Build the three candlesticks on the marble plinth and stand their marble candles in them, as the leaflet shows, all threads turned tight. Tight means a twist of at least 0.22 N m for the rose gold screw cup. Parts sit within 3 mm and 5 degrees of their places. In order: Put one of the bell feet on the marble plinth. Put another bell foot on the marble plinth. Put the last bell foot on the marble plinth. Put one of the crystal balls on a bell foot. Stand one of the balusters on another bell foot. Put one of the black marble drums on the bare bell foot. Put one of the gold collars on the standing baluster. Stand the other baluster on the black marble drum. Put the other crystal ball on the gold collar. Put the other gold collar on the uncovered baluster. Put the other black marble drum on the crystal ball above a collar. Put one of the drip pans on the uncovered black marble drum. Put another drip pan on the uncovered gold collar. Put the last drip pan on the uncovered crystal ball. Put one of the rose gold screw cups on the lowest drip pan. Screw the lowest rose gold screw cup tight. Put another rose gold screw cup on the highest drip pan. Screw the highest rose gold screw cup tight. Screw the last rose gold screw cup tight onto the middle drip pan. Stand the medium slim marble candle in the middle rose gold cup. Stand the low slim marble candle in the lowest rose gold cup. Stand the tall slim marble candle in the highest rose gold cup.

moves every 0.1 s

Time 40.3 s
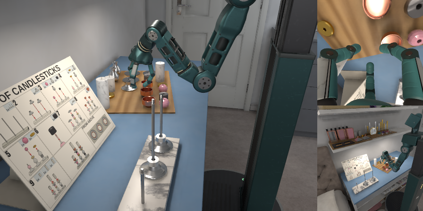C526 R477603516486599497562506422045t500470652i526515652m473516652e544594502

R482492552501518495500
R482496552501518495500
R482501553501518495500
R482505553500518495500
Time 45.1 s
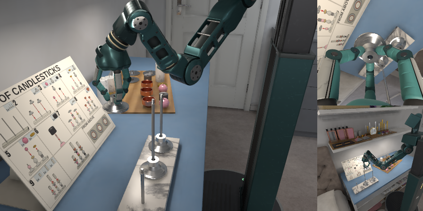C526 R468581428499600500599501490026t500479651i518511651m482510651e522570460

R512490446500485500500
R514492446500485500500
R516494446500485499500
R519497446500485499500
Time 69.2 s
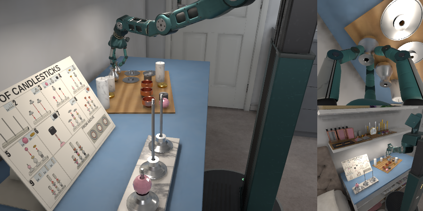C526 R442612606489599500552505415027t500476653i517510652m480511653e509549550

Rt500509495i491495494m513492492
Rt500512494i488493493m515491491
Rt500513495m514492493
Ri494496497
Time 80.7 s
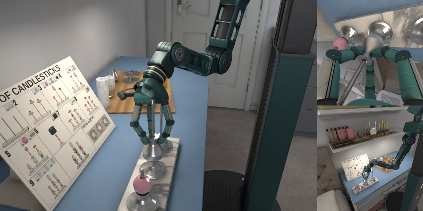C526 R496599402505591458581521555022t500477652i512507647m481511653e551569482

R500502499t499514493i500493500m512486491
R500502499499500500500t499514494i500493501m512486492
Rt499514494i501493501m512486492
Rt499513494i500496501m513488492
Rt500506498i500497501m506493497
Rt500500499i499500500m499500500
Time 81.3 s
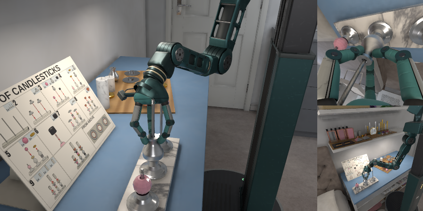C526 R496599402505590457581521555022t500477652i512507646m481511653e551569483

R500501499t500499500i501500500
R500500499t500499499i502501500m499501499
Rt500498500i503502501m499501500
R500499500t500497500i504502501m497501500
Rt500494500i511507504m493504500
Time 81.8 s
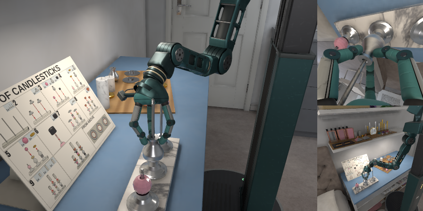C526 R496599402505590457581521555028t500474652i514508647m478512653e551569483

R500498501i512507504
R500489501i510506504m496502499
R500475500i505503503m499501500
R500461500i503502502
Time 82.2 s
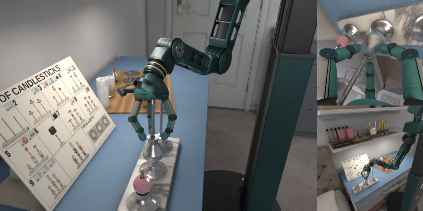C526 R496594402505590457581521555044t500469652i525515651m473516652e550568482

R500450500
R500445500
R500443500
R500448501
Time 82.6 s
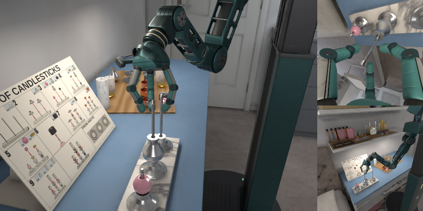C526 R496572402505590457581522554046t500469652i527515652m473516653e544564475

R499455504501501500500t500499500i501501500m499500500
R497467515501506500500t500493500i506503500m494503500
R494480529502512499500
R492490540503516499500
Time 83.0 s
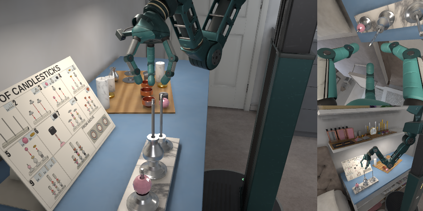C526 R495558408501591458586521547055t500464652i531518652m469518653e538560470

R492495545503518499500
R492499547503519499500
R492502548503520499500
R492504547504519499500
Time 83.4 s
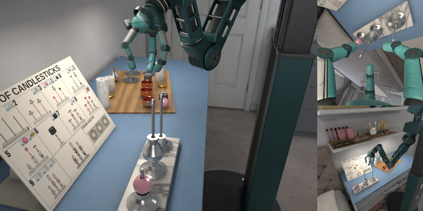C526 R491556428491592462596518523059t500462652i532519652m467519653e539563476

R492505546504519499500
R493506545503519499500
R493507545503519499500
R494509544503520499500
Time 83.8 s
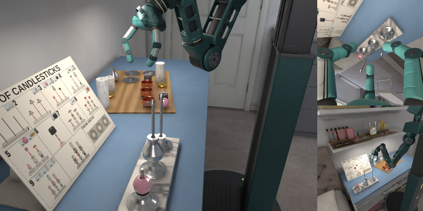C526 R488559447483594469599517497059t500462652i532519652m467519653e541566482

R494510544503520499500
R495512545503519498500
R495513545502519498500
R496514545502520498500
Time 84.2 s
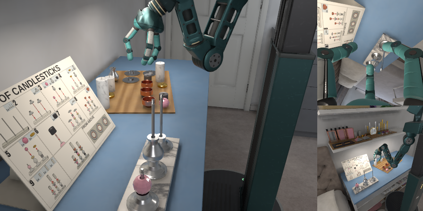C526 R485564466478595477594515469059t500462652i532519652m467519653e544568489

R496514546502520498500
R497514546502520498500
R496514546502519498500
R496514546502519498500
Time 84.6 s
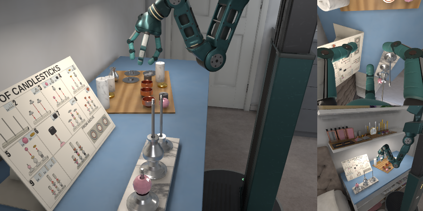C526 R484569486476596486582513444059t500462652i532519652m467519653e549570496

R496514547502520498500
R496512547502520498500
R496511547501519498500
R497510548501519498500
